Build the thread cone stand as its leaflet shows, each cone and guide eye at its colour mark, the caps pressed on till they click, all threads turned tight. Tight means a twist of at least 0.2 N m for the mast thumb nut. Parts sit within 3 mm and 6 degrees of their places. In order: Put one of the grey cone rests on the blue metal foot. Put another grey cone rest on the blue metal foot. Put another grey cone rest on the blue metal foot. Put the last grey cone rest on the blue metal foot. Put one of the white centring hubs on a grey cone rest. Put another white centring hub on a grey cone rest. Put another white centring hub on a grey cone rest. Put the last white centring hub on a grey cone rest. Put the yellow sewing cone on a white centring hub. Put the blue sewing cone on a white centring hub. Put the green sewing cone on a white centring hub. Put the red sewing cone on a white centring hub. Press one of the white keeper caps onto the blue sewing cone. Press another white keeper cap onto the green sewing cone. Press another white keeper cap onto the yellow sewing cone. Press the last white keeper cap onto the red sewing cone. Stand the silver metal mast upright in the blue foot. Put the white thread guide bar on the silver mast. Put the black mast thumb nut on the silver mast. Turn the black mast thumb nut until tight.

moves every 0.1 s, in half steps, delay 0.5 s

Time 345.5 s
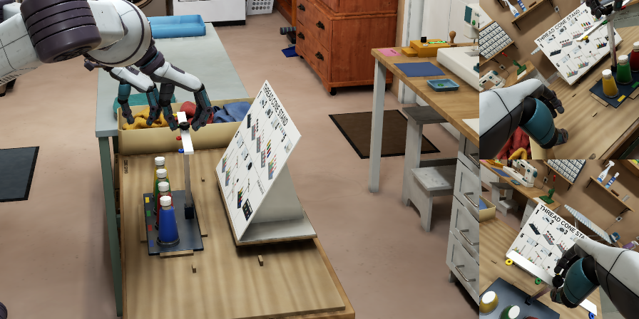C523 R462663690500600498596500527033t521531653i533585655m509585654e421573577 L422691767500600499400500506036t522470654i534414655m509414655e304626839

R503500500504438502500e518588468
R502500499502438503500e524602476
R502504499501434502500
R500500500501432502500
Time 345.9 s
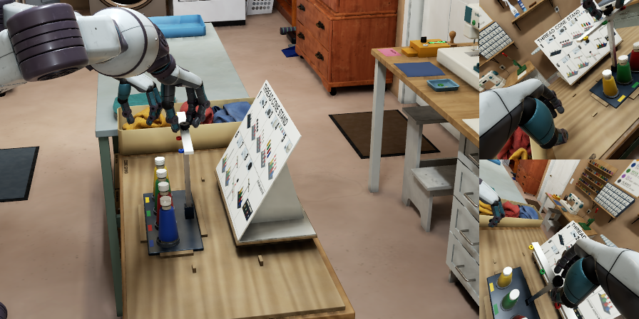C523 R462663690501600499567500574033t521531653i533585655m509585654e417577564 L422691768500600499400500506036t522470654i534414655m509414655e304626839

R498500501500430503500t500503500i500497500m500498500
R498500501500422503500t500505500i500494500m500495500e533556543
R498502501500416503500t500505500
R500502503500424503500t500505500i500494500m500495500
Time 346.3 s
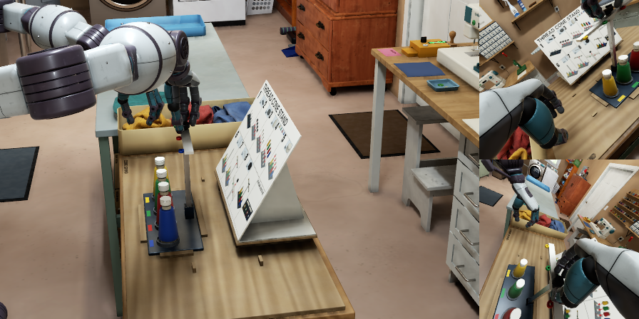C523 R462663690501600500527500596033t521531653i533585655m509585654e421593558 L422691767500600499400500506036t522470654i534414655m509414655e304626839

R501504502500440503500t500504500i500494500m500495500e526526553
R500500500498466501500t500505500i500494500m500495500
Rt500499500i500494500m500501500
R499498498498498501500t500503499i500498499m500499499
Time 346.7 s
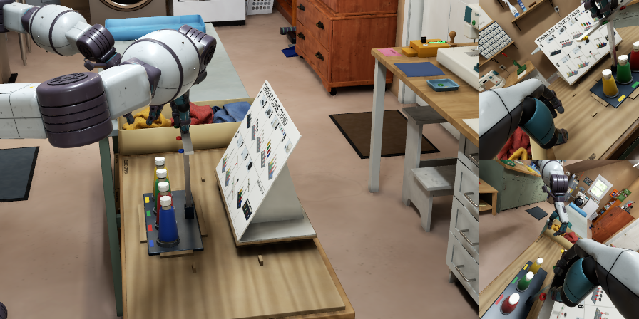C523 R462663690502600500473500596027t521535653i533581655m509582654e426607562 L422691768500600500400500506036t522470654i534414655m509414655e304626839

R500500500t500509497i500497498m500497498
Rt501512497m500495498
Ri499497499
Rt500509498m500494498
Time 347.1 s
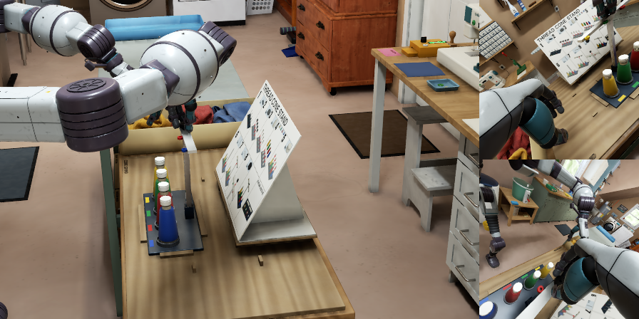C523 R462663690501600501440500580019t522537654i533575655m509578655e431613571 L422691768500600499400500506036t522470654i534414655m509414655e304626839

hold
R499500498500508500500
R500500500500524500500
R500500500500544500500e483480465
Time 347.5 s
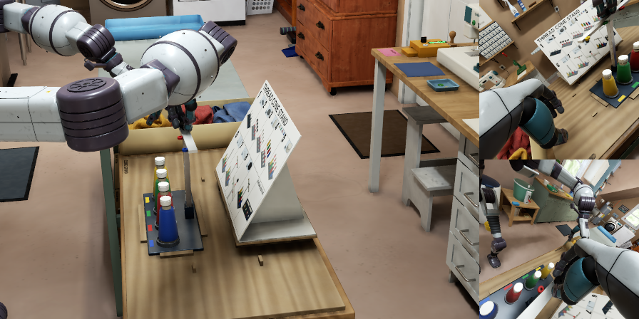C523 R462663690500600501440500580017t522539653i534574654m509578654e431613572 L422691768500600499400500506036t522470654i534414655m509414655e304626839

R502500499500564500500
R502500499500576500500t501511497i500497499m500493498
R499500498502576499500t501512497i500496499e467450452 Le501500502
R500498500502574499500t502513497
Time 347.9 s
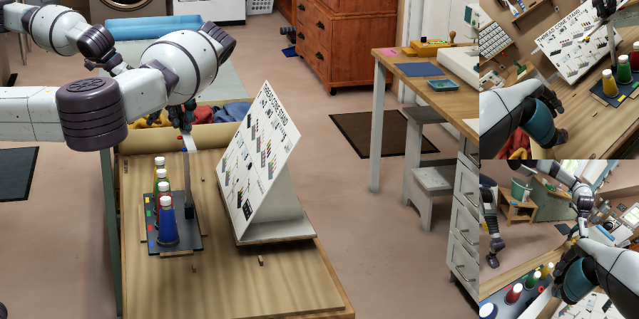C523 R462663690500600500444500583017t522539653i533574654m509578654e431613571 L422691768500600499400500506036t522470654i534414655m509414655e304626839

R500500500502570499500i499496499m499492497e470434475
R502500499502566499500
R502500499502564499500e477430500
R500500500502564499500e485446507
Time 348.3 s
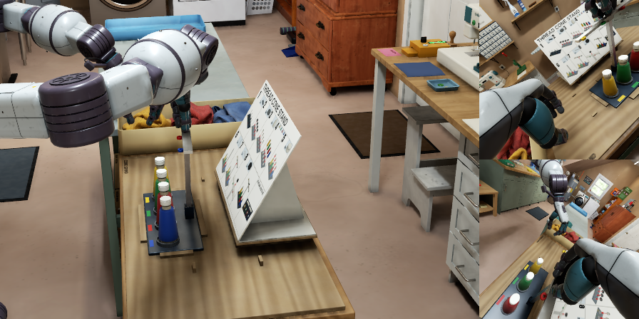C523 R462663690500600499487501599016t521539653i534573654m509578654e427607563 L422691767500600499400500506036t522470654i534414655m509414655e304626839

R500500500502564499500e499490506
R502500499499566498500e509508508
R503500498499570498500
R503500500499578498500e514472547
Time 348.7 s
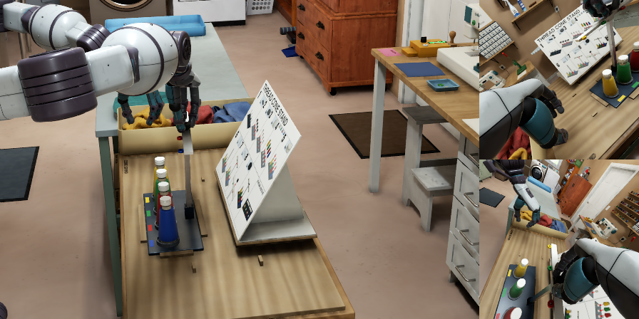C523 R462663690500600500537500593016t522539653i534573654m509578654e421594558 L422691768500600499400500506036t522470654i534414655m509414655e304626839

R501500502499586498500
R501500502497594500500e522458587
R500500500497602500500
R502500499496604498500e524464616
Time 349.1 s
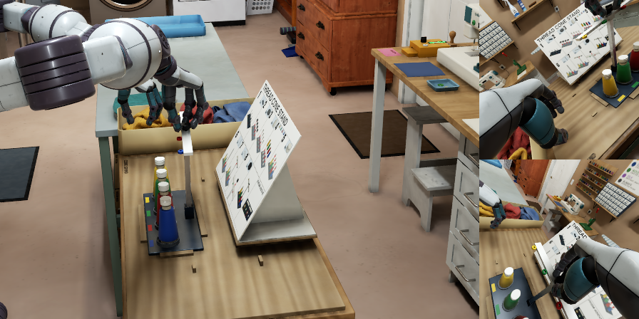C523 R462663690500600500575500566016t522539653i534573654m509578654e420589559 L422691767500600499400500506036t522470654i534414655m509414655e304626839

R502500499496604498500e521472618
R500500500496606501500
R499500498496606501500e513484611
R499500498496602501500e499464610
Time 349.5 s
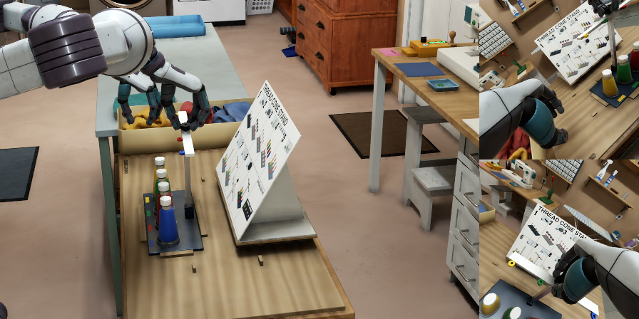C523 R462663690499600502600501508016t522539653i534573654m509578654e424583571 L422691768500600500400500506036t522470654i534414655m509414655e304626839

R499500498496600501500e487452604
R497500500496584501500e482456588
R498498501496564501500t501511497i499497499m500493498e490478561
R500500500498538501500t500504499i500499500m500497499
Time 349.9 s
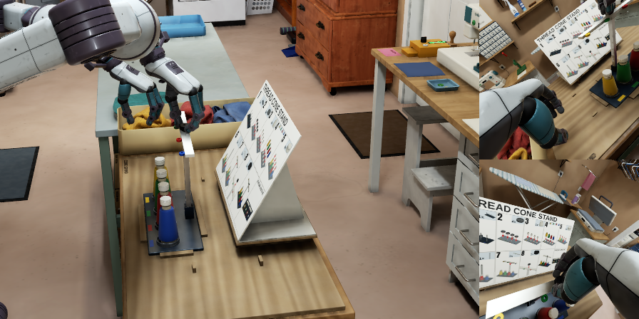C523 R462663689500600502577502437016t522539653i534573654m509578654e428579593 L422691768500600500400500506036t522470654i534414655m509414655e304626839

R502500499498516501500t500499500i500501500m500500499
Rm500501500
Rt500499500i500501500m500501500
Ri500502500m500501500
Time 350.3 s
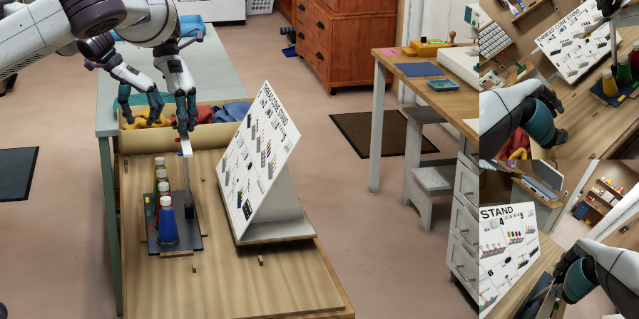C523 R462663689501600501523501403016t522539653i534573654m509578654e427571612 L422691768500600499400500506036t522470654i534414655m509414655e304626839

Rt500498500i500503500m500502500
Rt500494500i500509500m500506500
Rt500494500i500510500m500507500
Rm500505500
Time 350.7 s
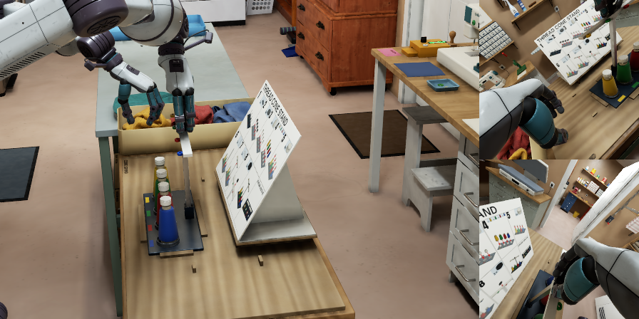C523 R462663689500600500511500401019t522538653i534574654m509580655e427571616 L422691767500600499400500506036t522470654i534414655m509414655e304626839

Ri500503500m500501500
Rm500498500
hold
R500500500500486500500
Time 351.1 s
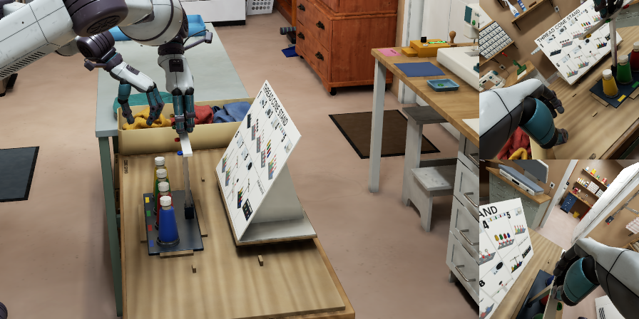C523 R462663689500600500511500401027t521534653i534579654m509584655e427571617 L422691768500600499400500506036t522470654i534414655m509414655e304626839

R502500499500468500500
R500500500500448500500e491482472
R500500500502430499500
R500498500502412499500e486482437
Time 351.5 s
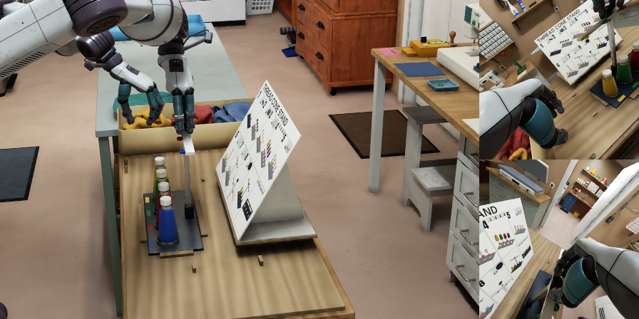C523 R462663689500600500511500401033t521531653i534585654m509586655e427571617 L422691768500600499400500506036t522470654i534414655m509414655e304626839

R500500500500402500500
R500498500502398499500e486496404
R500500500503396500500
R498500501503396500500e485518383
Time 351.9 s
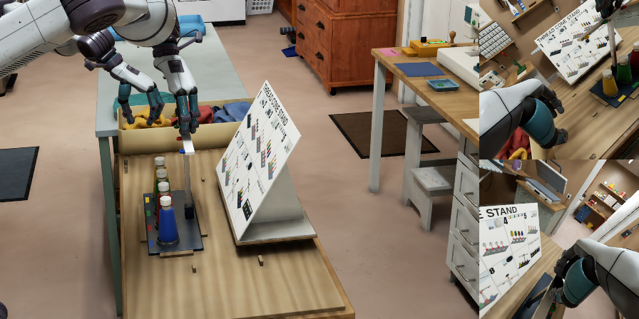C523 R462663689500600500539500408033t521531653i534585654m509585655e426569614 L422691768500600499400500506036t522470654i534414655m509414655e304626839

R498502501503396500500e482528382
R498498501504400499500
R497500500506404501500e482544395
R500500500504412502500e480524422
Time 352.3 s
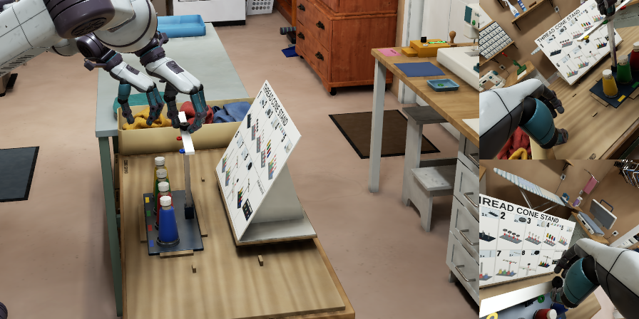C523 R463663689500600499589499455033t521531653i534585654m509585655e423567599 L422691768500600499400500506036t522470654i534414655m509414655e304626839

R500500500503422500500e483518442
R501498502503430500500
R500500500504436502500
R501498502504438502500
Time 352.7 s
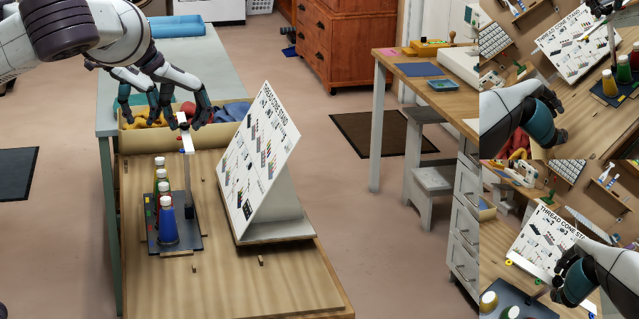C523 R462663690501600499596500528033t521531653i534585654m509585655e420572576 L422691768500600499400500506036t522470654i534414655m509414655e304626839

R503500500504438502500e519588465
R502502499502438503500e525602473
R500504497501438502500
R500500500501436502500
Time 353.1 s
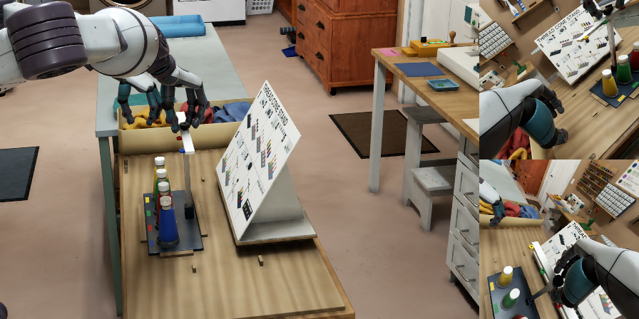C523 R462663690501600498566500575033t521531653i534585654m509585655e417577564 L422691768500600499400500506036t522470654i534414655m509414655e304626839

R500500503500432503500t500502500i500499500m500498500
R500502503500424503500t500506500i500496500m500495500e532558538
R498502501500416503500m500495500
R498500501500424503500t500505500i500496500m500495500
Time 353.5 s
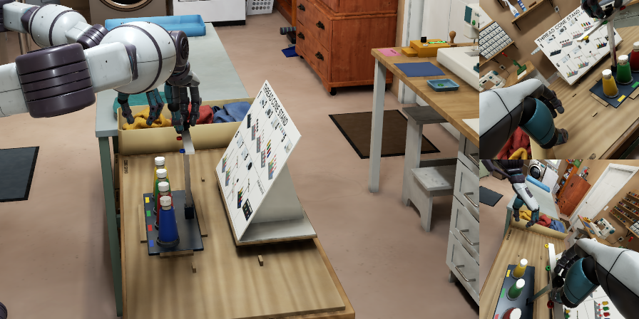C523 R462663690501600500527500596033t521531653i534585654m509585655e420592558 L422691767500600499400500506036t522470654i534414655m509414655e304626839

R500500500500438503500t500505500i500496500m500495500e527526555
R500500500497462502500t500505500i500496500m500495500
Rt500500499i500496500m501500500
R498500501498498501500i500496500m500501499
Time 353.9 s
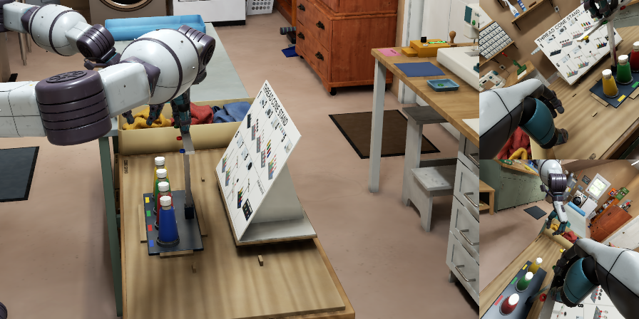C523 R462663690502600500475500597027t521534653i534582654m509582655e426606561 L422691768500600500400500506036t522470654i534414655m509414655e304626839

Rt499499499i500496500
Rt500503500i499500500m500498500
Rt500508499i499499499m500495499
Rt501509498
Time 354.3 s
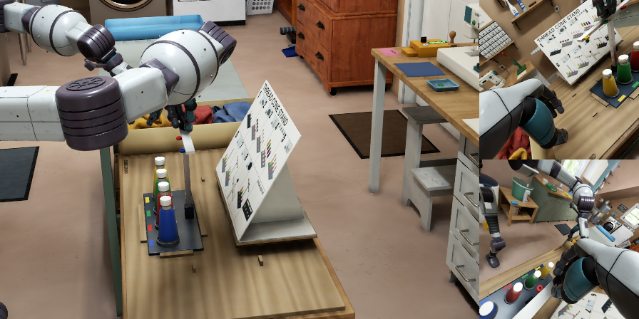C523 R462663690501600501441500580019t522538654i534578654m509578655e431612571 L422691768500600499400500506036t522470654i534414655m509414655e304626839

Ri500498499
R500502500500512500500t501508498i500497499m500495498
R500502500500530500500t500508498
R502500499500552500500t500509498i500496499e478478456
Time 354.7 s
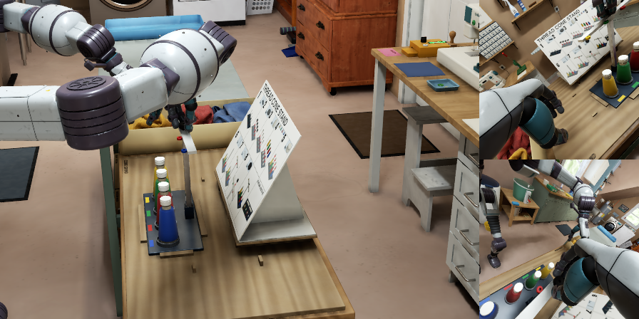C523 R462663690500600500441500580020t521537653i533575655m509578655e431612572 L422691767500600499400500506036t522470654i534414655m509414655e304626839

R500500497500570500500t501510497m499494498
R500500497502576499500t501512497i499496499m499493498e467454445
R500500500502574499500t502512497m499493497
R500500500502572499500i499496499e469436471
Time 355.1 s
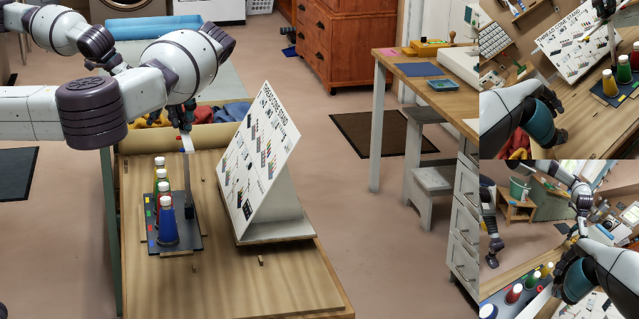C523 R462663690500600500446500584017t522539653i533576654m509578655e431612571 L422691768500600499400500506036t522470654i534414655m509414655e304626839

R501500502502570499500
R502498499502566499500m500494498
R500500500502564499500e480436503
R499500498502564499500e488456507
